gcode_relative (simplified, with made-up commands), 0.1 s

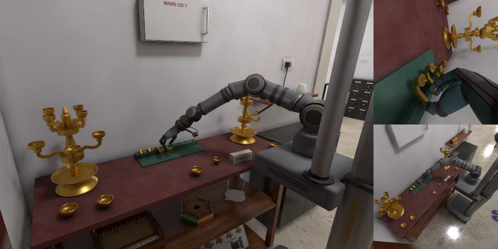R 587 374 66, 53 0 -85, 0 100 -1, 22, tips 13 22 105, 20 57 105, 5 57 105. Base. Camera -350 845 523, 80 -51 -32, -53 -85 1

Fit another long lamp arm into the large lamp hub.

G91 G1 X-0.1 Y0.1 Z-4.7 A0.0 B0.0 C0.0 S17.9
M100 (thumb) 0.2 3.8 -1.4
